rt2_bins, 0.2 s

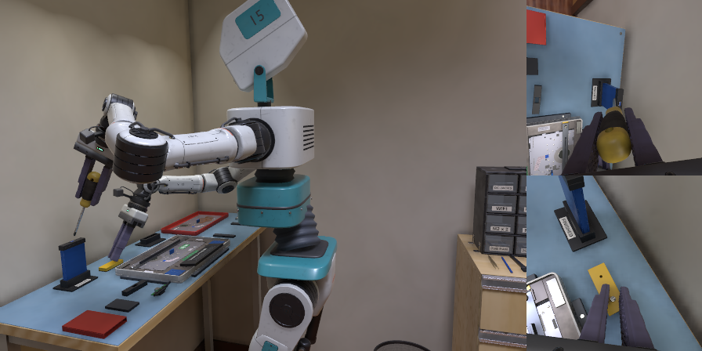R 553 137 30, 29 41 -87, 81 -58 0, 16. L 462 323 267, 50 -5 -87, 85 22 48, 33. Base. Camera -278 1112 449, 30 -94 -14, -95 -30 -2

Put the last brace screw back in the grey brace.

0 128 128 128 128 128 128 255 128 128 128 128 128 128 209 128 128 128
